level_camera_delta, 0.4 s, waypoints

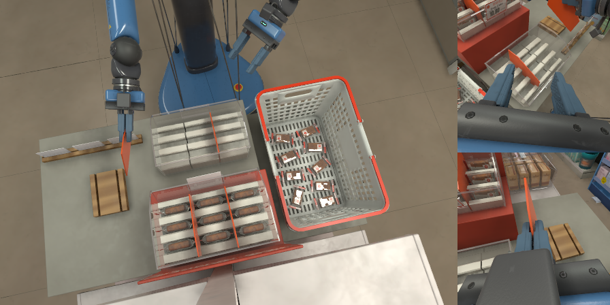R -277 805 264, -4 36 -93, -98 -17 -2, 7. L 35 749 457, -57 54 -62, -71 6 70, 56. Base. Camera 1210, 0 96 27, 100 0 0

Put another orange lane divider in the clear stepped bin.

R569502560489487490493 L500500500
